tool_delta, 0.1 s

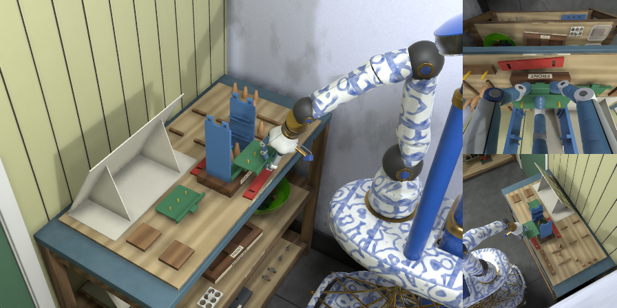R 120 1144 1262, -34 91 23, -86 -21 -47, 22, tips 0 -23 146, 21 12 146, -8 4 147. Base. Camera 1290, 0 67 75, 100 0 0

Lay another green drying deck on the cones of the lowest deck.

R494504505500500500485t500508497i492494497m508495495
